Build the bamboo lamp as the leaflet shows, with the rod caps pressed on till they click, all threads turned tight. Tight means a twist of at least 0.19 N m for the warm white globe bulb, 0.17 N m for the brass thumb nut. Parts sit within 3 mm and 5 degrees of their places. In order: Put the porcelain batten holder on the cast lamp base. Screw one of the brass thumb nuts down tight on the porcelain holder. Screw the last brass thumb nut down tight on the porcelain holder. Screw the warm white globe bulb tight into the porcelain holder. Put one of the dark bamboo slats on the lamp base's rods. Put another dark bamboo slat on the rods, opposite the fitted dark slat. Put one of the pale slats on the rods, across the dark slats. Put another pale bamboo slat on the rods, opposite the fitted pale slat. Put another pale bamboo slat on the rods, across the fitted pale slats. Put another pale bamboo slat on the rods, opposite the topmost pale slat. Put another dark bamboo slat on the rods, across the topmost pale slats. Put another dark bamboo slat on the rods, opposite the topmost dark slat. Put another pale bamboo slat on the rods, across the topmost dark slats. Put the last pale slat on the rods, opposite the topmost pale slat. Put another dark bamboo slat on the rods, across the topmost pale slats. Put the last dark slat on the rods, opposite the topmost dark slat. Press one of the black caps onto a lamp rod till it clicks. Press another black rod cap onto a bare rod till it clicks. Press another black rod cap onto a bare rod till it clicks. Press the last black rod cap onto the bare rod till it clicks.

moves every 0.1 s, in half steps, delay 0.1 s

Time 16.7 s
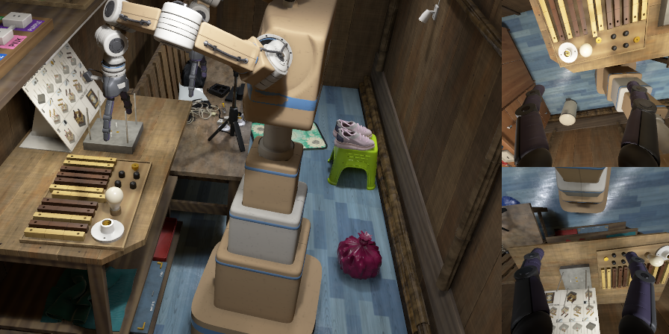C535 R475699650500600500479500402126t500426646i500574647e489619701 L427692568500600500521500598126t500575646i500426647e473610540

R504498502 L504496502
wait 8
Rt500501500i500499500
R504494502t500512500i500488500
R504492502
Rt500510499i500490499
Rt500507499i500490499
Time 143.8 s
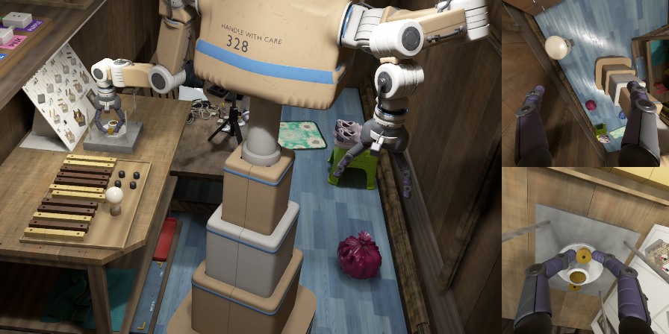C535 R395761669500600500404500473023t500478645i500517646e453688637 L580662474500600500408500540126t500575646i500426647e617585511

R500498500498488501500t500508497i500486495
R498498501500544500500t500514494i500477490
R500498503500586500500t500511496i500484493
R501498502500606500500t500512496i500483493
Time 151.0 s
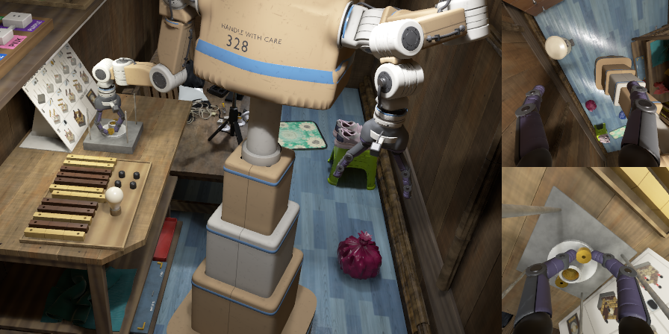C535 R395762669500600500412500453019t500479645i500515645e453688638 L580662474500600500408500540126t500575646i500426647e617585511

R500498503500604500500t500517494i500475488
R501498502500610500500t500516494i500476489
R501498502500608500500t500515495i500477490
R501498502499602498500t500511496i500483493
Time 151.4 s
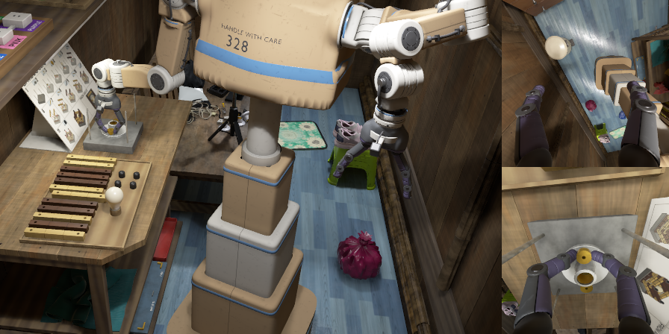C535 R395762669499600500403499525018t500480645i500515645e452688635 L580662474500600500408500540126t500575646i500426647e617585511

R503498500499566498500t500503499i500494498
R502498499500520500500t500499500i500501500
R502498499502462499500t500498500i500501500
R502498499502414499500t500498500
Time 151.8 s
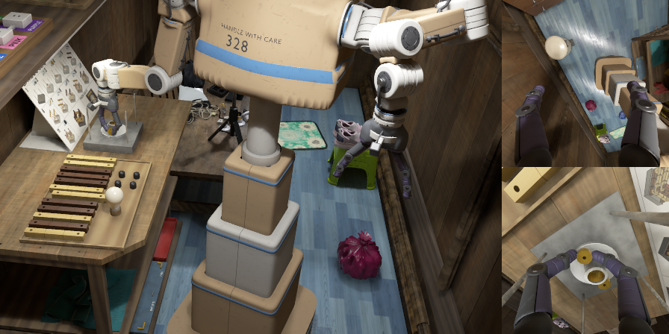C535 R395762669500600499418500558022t500479645i500518646e450688633 L580662474500600500408500540126t500575646i500426647e617585511

R501498502500390500500
R502498503498388501500
R501498502498388501500t500502500
R501498502498396501500t500503501i500500501
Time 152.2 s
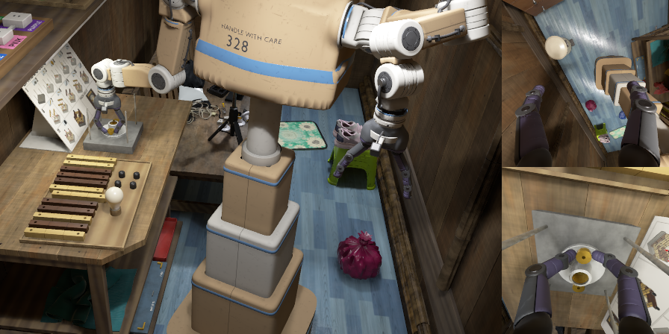C535 R395762668500600500404500473023t500478645i500517646e453688637 L580662474500600500408500540126t500575646i500426647e617585511

R500498503498438501500t500501500i500497499
R500498503498486501500t500509497i500486495
R500498503500544500500t500515493i500477489
R500498503500586500500t500514494i500479490
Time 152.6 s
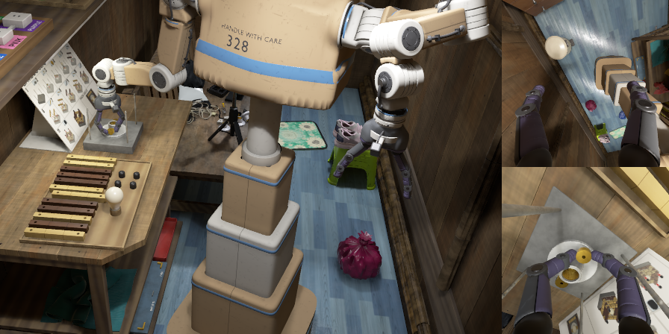C535 R395762669500600500412500453019t500480645i500515645e453688638 L580662474500600500408500540126t500575646i500426647e617585511

R500498500500604500500t500514495i500480491
R500496500500610500500i500480492
R501496502500608500500
R502498499500600500500t500510496i500485494
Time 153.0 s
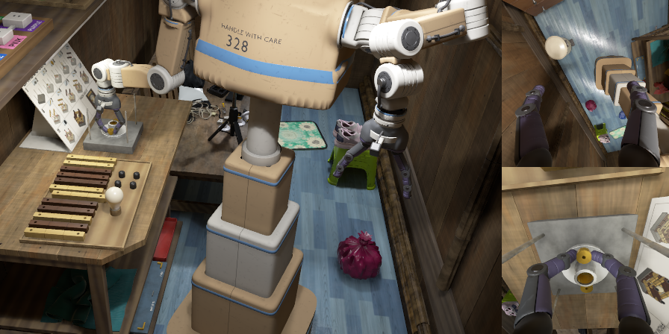C535 R395762669500600500403500526017t500480645i500514645e452688635 L580662474500600500408500540126t500575646i500426647e617585511

R502498499500566500500t500503499i500495498
R502498499500520500500t500499500i500501500
R502498499500462500500t500498500i500501500
R502498499502414499500i500500499
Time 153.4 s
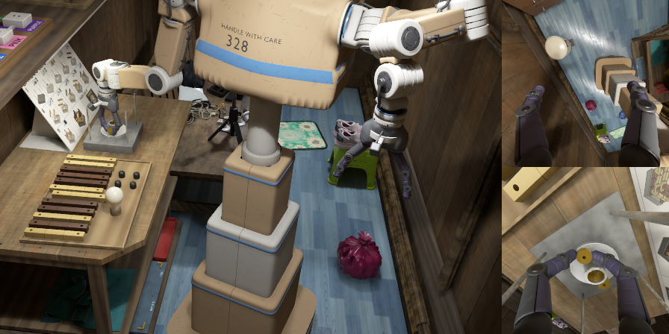C535 R395762669499600500417500556021t500479645i500517646e450688633 L580662474500600500408500540126t500575646i500426647e617585511

R503498500502394499500
R501498502500390500500
R501498502497390500500
R501498502498396501500
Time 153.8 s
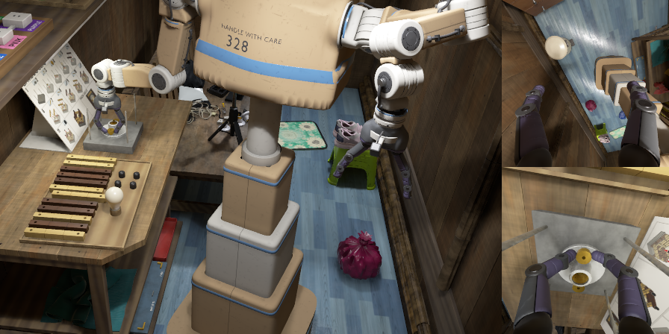C535 R395762668500600500401500483022t500478645i500517645e453688636 L580662474500600500408500540126t500575646i500426647e617585511

R501498502498436501500
R501498502500476500500
R500498503500496500500
hold
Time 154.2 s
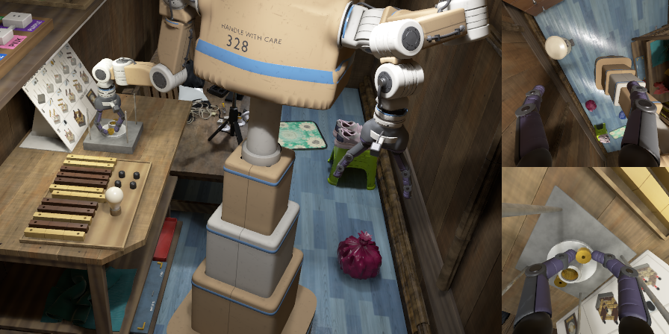C535 R395762668500600500415500447023t500478645i500517645e453688639 L580662474500600500408500540126t500575646i500426647e617585511

Ri500499500
R500498503500504500500t500506499i500492498
R500498503500512500500t500508498i500490497
R501498502500548500500
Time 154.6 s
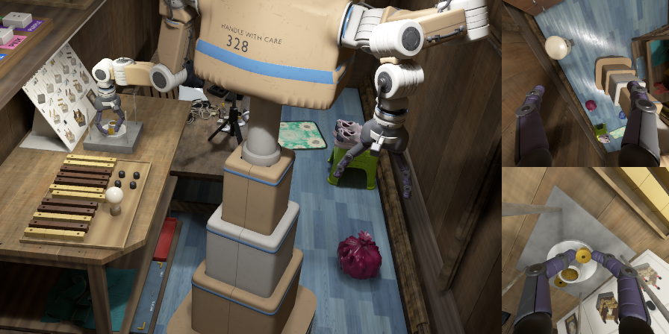C535 R395762668500600500414500448021t500478645i500516645e453688639 L580662474500600500408500540126t500575646i500426647e617585511

R501498502498584501500t500508498i500490497
R501498502498602501500
R501498502499608498500t500509497i500487495
R502498499500608497500t500511496i500484494
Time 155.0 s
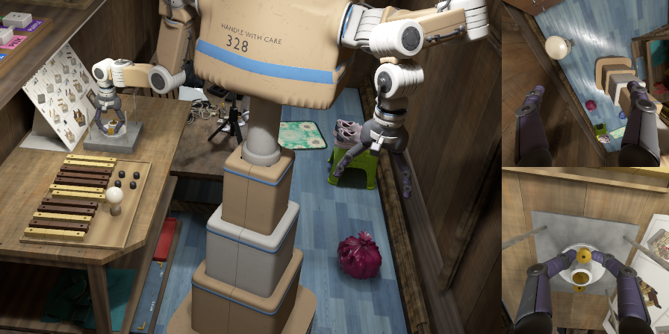C535 R395761669499600499400499506019t500480645i500516645e452688636 L580662474500600500408500540126t500575646i500426647e617585511

R502498499502602499500t500508497i500487495
R503498500500564500500t500502500i500496499
R502498499500520500500t500498500i500501500
R502498499500462500500t500497500i500502500
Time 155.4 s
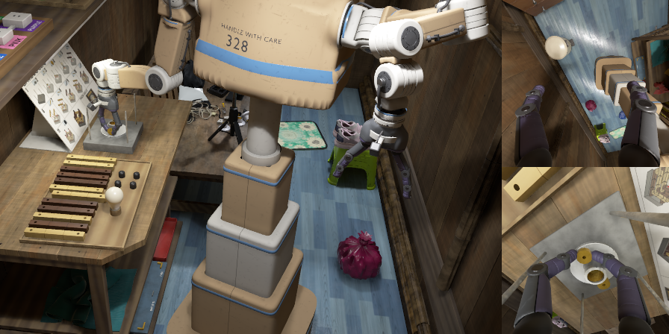C535 R395761669499600499420500560020t500480645i500516646e450688633 L580662474500600500408500540126t500575646i500426647e617585511

R503500500500414500500
R502500503500392500500t500500501
R502498503500388500500t500501500i500502500
R501498502500388500500t500501500
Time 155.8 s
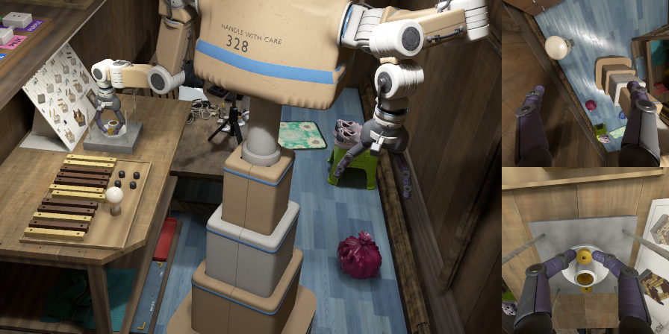C535 R395762669500600500400500504023t500478646i500518646e452688635 L580662474500600500408500540126t500575646i500426647e617585511

R501498502498398501500t500504500i500499501
R500498503498436501500t500504499i500494499
R498498501498488501500t500511496i500484494
R497498502500544500500t500514494i500480491
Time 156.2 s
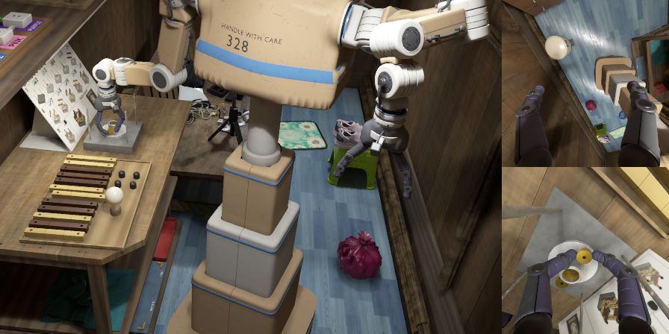C535 R395762668500600500414500448021t500479646i500517646e453688639 L580662474500600500408500540126t500575646i500426647e617585511

R497498502500586500500i500483493
R498496501500604500500t500515495i500482493
R500496503500610500500i500481492
R500496503500610500500
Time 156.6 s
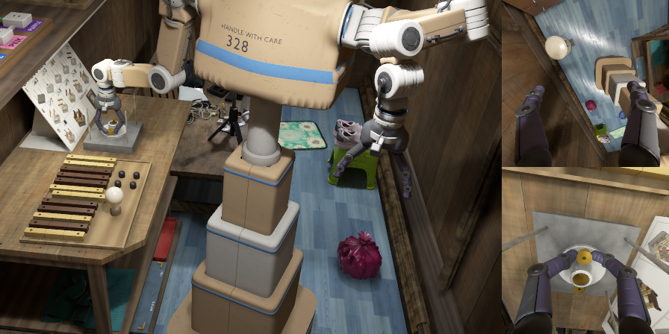C535 R395762668500600499400500505018t500481645i500516645e452688636 L580662474500600500408500540126t500575646i500426647e617585511

R500496503500604500500t500510496i500485494
R501498502500568500500t500503499i500495499
R501498502502522499500t500499500i500501500
R501498502502462499500t500497500i500502500
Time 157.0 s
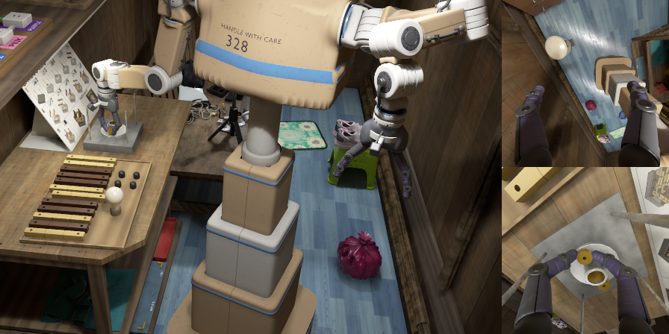C535 R395762669500600499420500560019t500481646i500517646e450688633 L580662474500600500408500540126t500575646i500426647e617585511

R501498502500414500500t500498500
R501498502500394500500
R501498502501388502500
R501498502498388501500
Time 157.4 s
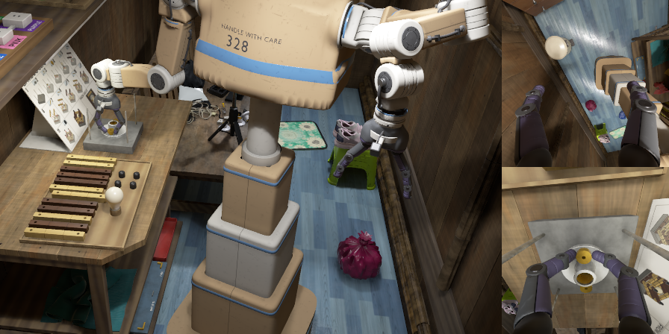C535 R395762668500600501400500495024t500478646i500518646e452688636 L580662474500600500408500540126t500575646i500426647e617585511

R502498503498396501500i500501500
R501498502498436501500t500505498i500494498
R501498502498486501500t500512496i500484494
R501498502500542500500t500518493i500476489
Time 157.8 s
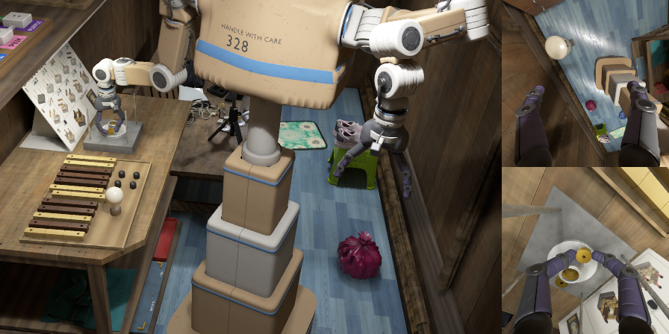C535 R395762669500600500414500448020t500479645i500516645e453688639 L580662474500600500408500540126t500575646i500426647e617585511

R498498501500586500500t500518493i500476489
R500498500500606500500i500476489
R500498500500610500500i500477490
R500498500500610500500t500516494i500479491
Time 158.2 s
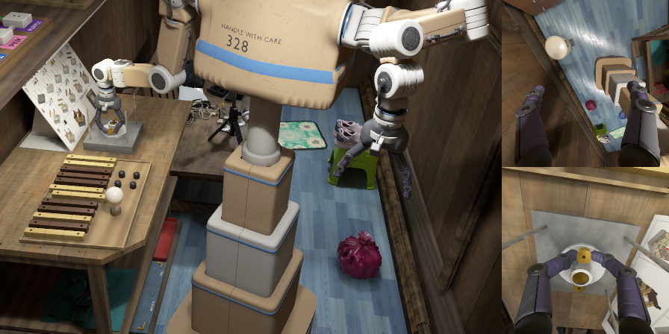C535 R395762669500600500401500516017t500481645i500515645e452688635 L580662474500600500408500540126t500575646i500426647e617585511

R502498499500602500500t500512496i500484494
R502498499500566500500t500504499i500494498
R502498499499522498500t500499500i500501500
R502498499499462498500t500498500
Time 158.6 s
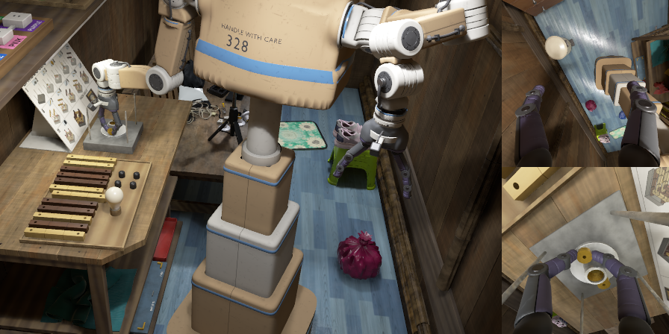C535 R395762669500600500420500560019t500481645i500516646e451688634 L580662474500600500408500540126t500575646i500426647e617585511

R500498500500416500500i500500499
R501498502500394500500
R501498502500388500500
R501498502498388501500
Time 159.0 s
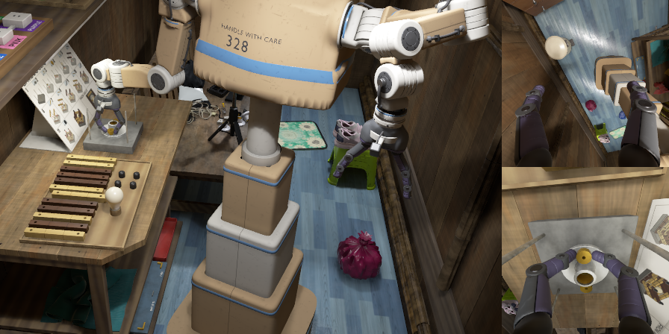C535 R395762668500600500400500504022t500478645i500517645e452688636 L580662474500600500408500540126t500575646i500426647e617585511

R502498503498398501500t500499501i500503502e503500508
R501498502498436501500t500506498i500493498
R500500500498486501500t500514495i500482493
R500500500500544500500t500519492i500474488
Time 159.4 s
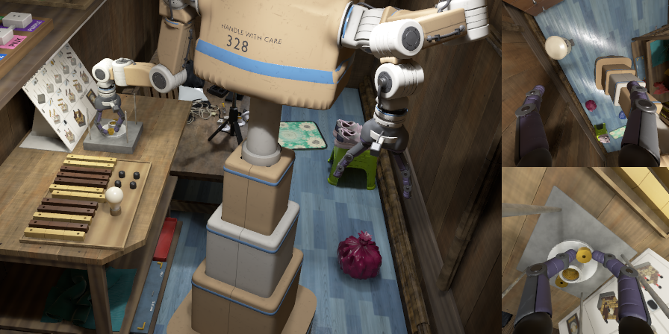C535 R395762669500600500414500449020t500479645i500516645e453688638 L580662474500600500408500540126t500575646i500426647e617585511

R500498503500586500500i500476489
R500498503500604500500t500518493i500476489
R501498502500608500500
R500498500500608500500
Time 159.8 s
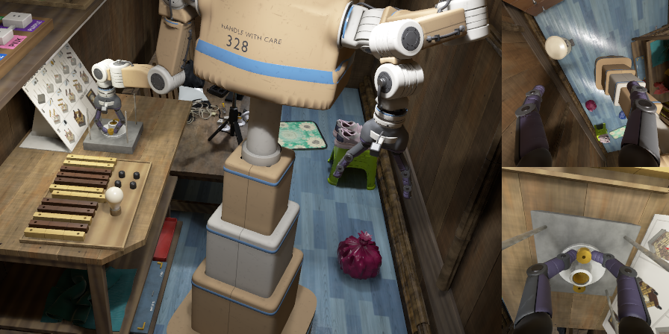C535 R395762669500600500400500506018t500480645i500515645e452688635 L580662474500600500408500540126t500575646i500426647e617585511

R500498500500600500500t500513495i500482492
R502498499499566498500t500504499i500493498
R502498499499522498500t500499500i500501500
R502498499500462500500t500498500
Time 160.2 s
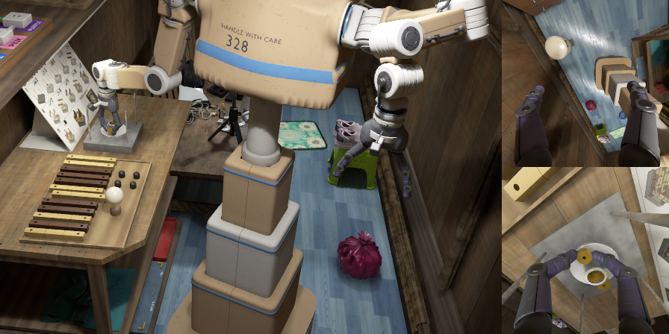C535 R395762669500600499420500560020t500480645i500517645e450688633 L580662474500600500408500540126t500575646i500426647e617585511

R503498500501414502500
R502498503501392502500
R502498503500388500500
R501498502500386500500
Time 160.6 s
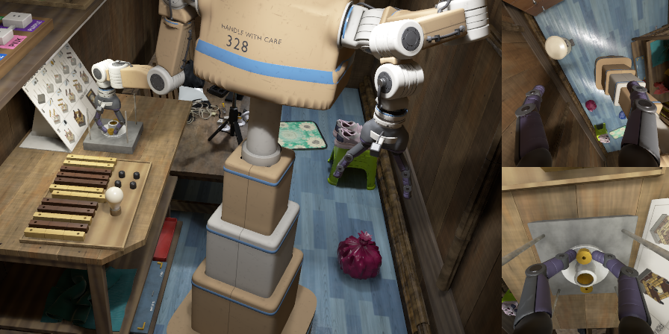C535 R395762668500600500400500505022t500478645i500517645e452688635 L580662474500600500408500540126t500575646i500426647e617585511

R501498502500396500500t500503501i500503501
R500498503498436501500t500502500i500497500
R500498503498488501500t500509497i500486495
R498498501498544501500t500516493i500476489
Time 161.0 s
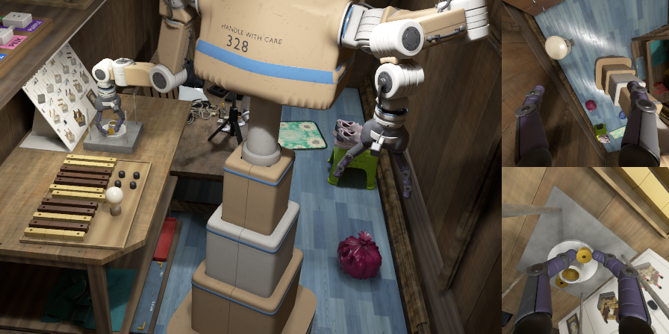C535 R395762669500600500415500448021t500479646i500517646e453688638 L580662474500600500408500540126t500575646i500426647e617585511

R498498501500586500500t500514494i500481491
R500498500500606500500t500515495i500480492
R501496502500610500500t500516494i500479491
R500496500499610498500
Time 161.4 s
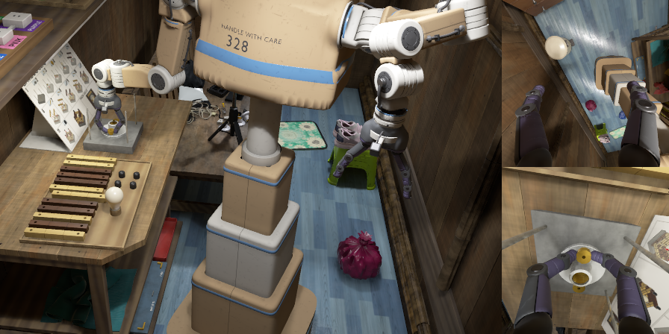C535 R395762669499600500400500505018t500480645i500515645e452688636 L580662474500600500408500540126t500575646i500426647e617585511

R500498500499604498500t500512496i500483493
R502498499500570500500t500504499i500494498
R502498499500522500500t500499500i500501500
R502498499500462500500t500498500i500501500
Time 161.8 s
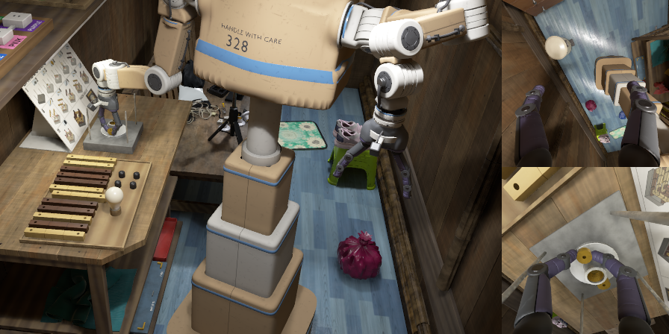C535 R395762669499600499420500560019t500480645i500516646e450688633 L580662474500600500408500540126t500575646i500426647e617585511

R500498500500416500500
R501498502500394500500
R501498502500390500500
R502498503500392500500
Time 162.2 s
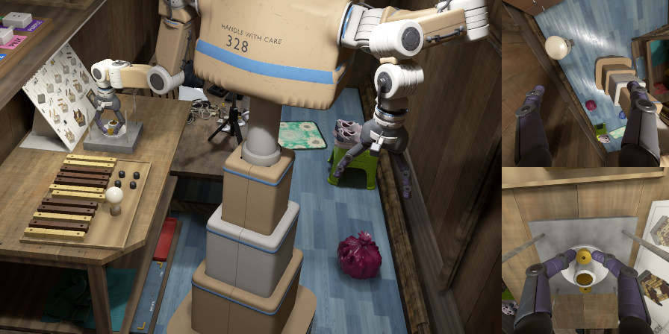C535 R395762668500600500400500503023t500478645i500517646e451688635 L580662474500600500408500540126t500575646i500426647e617585511

R501498502498398501500
R501498502498434501500
R501498502498476501500
hold
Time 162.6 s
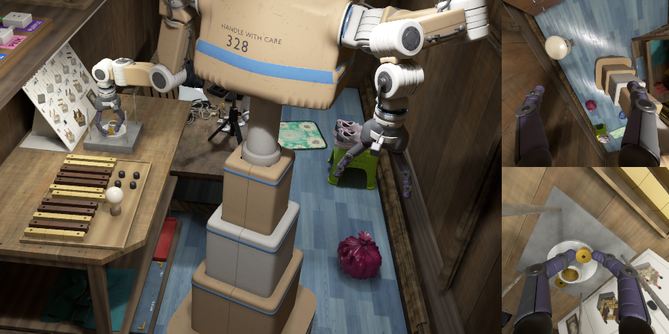C535 R395762669500600500415500447023t500478645i500517646e453688638 L580662474500600500408500540126t500575646i500426647e617585511

hold
R501498502500504500500t500502500i500498500
R501498502500512500500t500509498i500488496
R501498502500548500500t500510497i500486495
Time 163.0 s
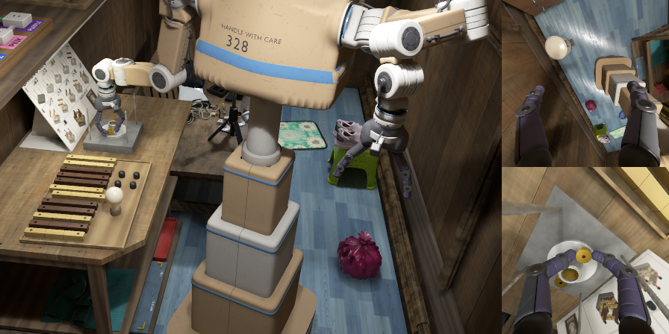C535 R395762669500600500414500448022t500478646i500517646e453688638 L580662474500600500408500540126t500575646i500426647e617585511

R500498500500584500500t500507498i500489496
R500498500500604500500t500507498
R500498500500608500500t500508498i500488496
R500498500500608500500t500509497i500486495
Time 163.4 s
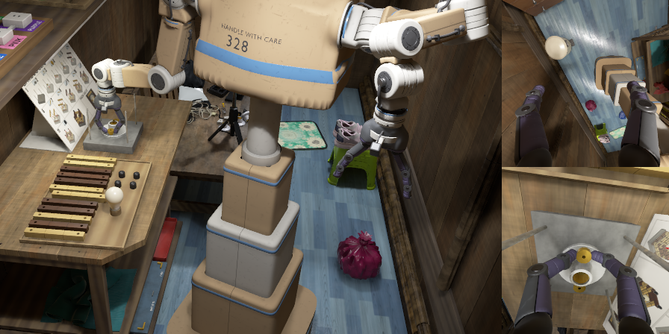C535 R395762669500600500400500506019t500480646i500515646e452688636 L580662474500600500408500540126t500575646i500426647e617585511

R502498499499602498500t500507497i500489496
R502498499499566498500t500502499i500496499
R502498499502520499500t500498500i500501500
R503498500502462499500t500497501i500502500
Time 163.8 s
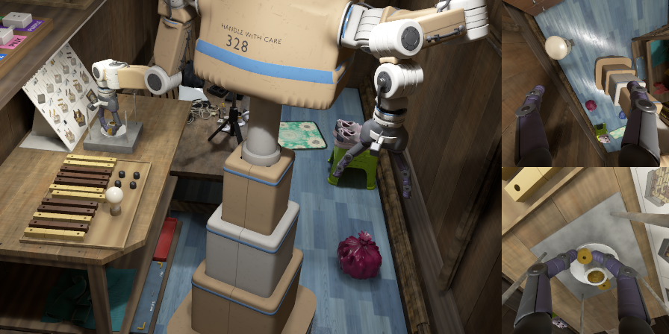C535 R395762669500600500420500560020t500480645i500517646e450688633 L580662474500600500408500540126t500575646i500426647e617585511

R503498500500414500500t500497500
R501498502498392501500t500499500
R502498503498390501500t500501500
R501500502500388500500t500501500i500502500
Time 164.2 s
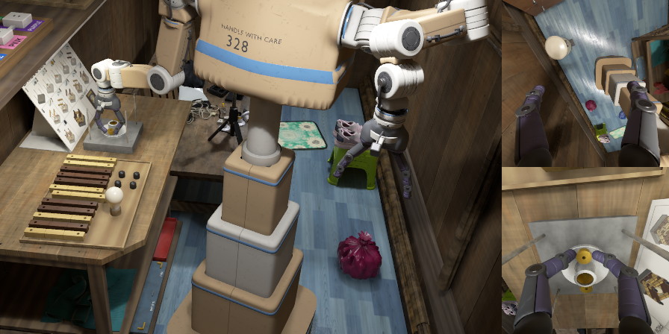C535 R395762668500600500400500504024t500477646i500518646e452688635 L580662474500600500408500540126t500575646i500426647e617585511

R501500502500398500500t500504501i500500501
R500498503498438501500t500503499i500494498
R500498503498486501500t500510496i500484494
R498498501498544501500t500511495i500483493
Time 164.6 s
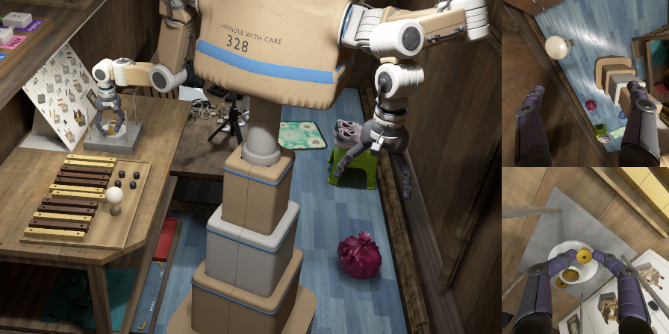C535 R395762668500600500414500449021t500479646i500517646e453688638 L580662474500600500408500540126t500575646i500426647e617585511

R498496501500586500500t500512495i500483493
R500496503500604500500t500514495i500480492
R500496503500606500500
R501496502500608500500t500515495
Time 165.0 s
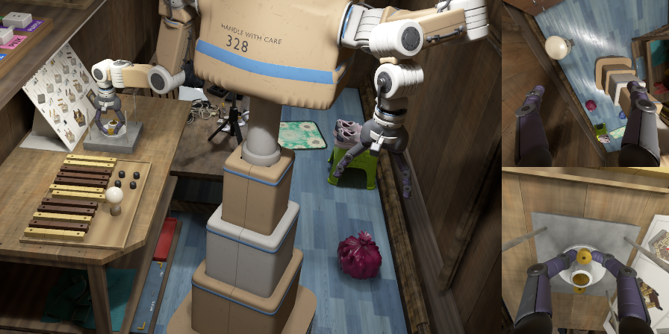C535 R395762668500600499400500507018t500480645i500515645e452688636 L580662474500600500408500540126t500575646i500426647e617585511

R501496502502600499500t500511496i500485494
R501496502502568499500t500503499i500495498
R503498500500520500500t500498500i500501500
R503498500500462500500t500497500i500501500
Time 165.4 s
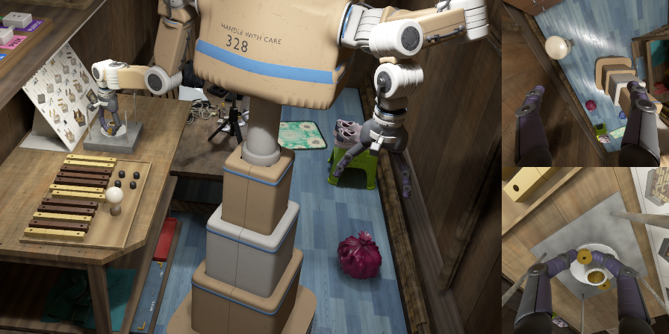C535 R395762669500600500421500561020t500480645i500517646e450688633 L580662474500600500408500540126t500575646i500426647e617585511

R503498500500414500500
R501498502500392500500
R502498503500388500500t500501500
R501498502500388500500t500502500
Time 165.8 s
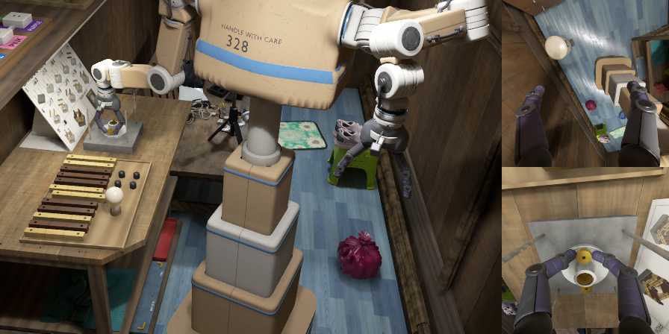C535 R395762669500600500400500505023t500478645i500517646e452688635 L580662474500600500408500540126t500575646i500426647e617585511

R501498502498398501500t500504501i500501501
R501498502498438501500t500503499i500495498
R500498503498486501500t500510496i500484494
R498498501498542501500t500515493i500476489
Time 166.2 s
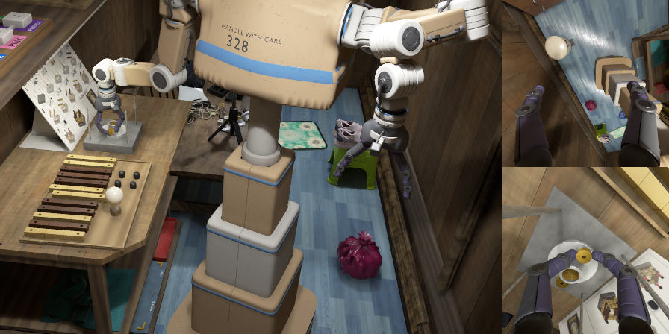C535 R395762669500600500414500449020t500479646i500516646e453688638 L580662474500600500408500540126t500575646i500426647e617585511

R498498501500586500500t500513495i500480492
R500498500500606500500t500514495
R501496502500608500500t500513495i500483493
R501498502500610500500t500512496i500484494
